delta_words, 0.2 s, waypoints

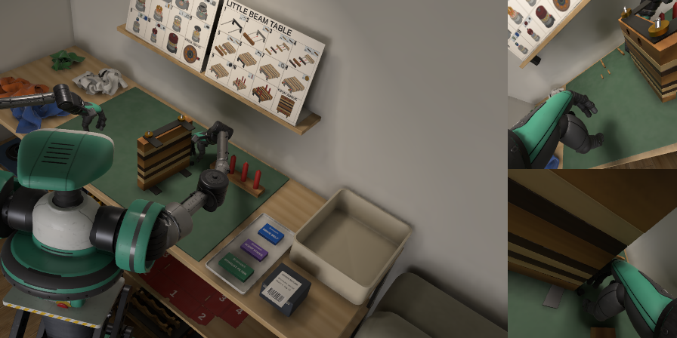R -46 1354 1533, -9 99 -6, -59 0 81, 27, tips 15 26 124, 24 68 125, 6 68 125, -10 40 66, -21 39 60. L -408 1202 1442, 0 100 1, -49 0 -87, 39, tips 15 -20 124, 24 -74 126, 6 -74 125, -10 -40 66, -22 -39 59. Base. Camera 2232, 9 67 74, 99 -14 0

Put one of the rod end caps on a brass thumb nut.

R down 1 tipaway 0 open 1t500499500i500500500m500500500r500501500l500500500 L close 1t500500500i500500500m500500500r500500500l501499500 B500500500
